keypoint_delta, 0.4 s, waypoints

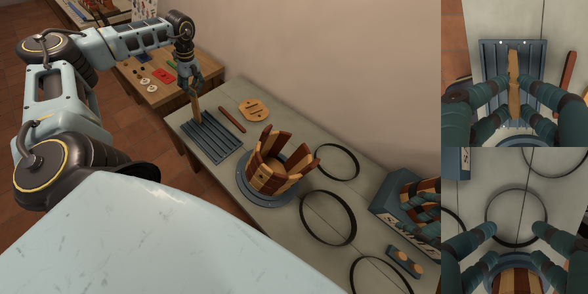R 454 387 25, 0 100 0, -63 0 -77, 35, tips 19 -26 131, 19 26 131, -19 26 131, -19 -26 131. L -119 413 522, 0 100 0, 75 0 66, 5, tips 19 10 130, 19 -11 131, -19 -10 130, -19 12 130. Base. Head 32 59. Camera 628, 0 86 51, 100 0 0

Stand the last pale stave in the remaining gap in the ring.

R500500500503500503497500496t500500500i500500500m500500500r500500500 L532447479500499493501499508t500486493i500522488m500520489r500480490 B500500500
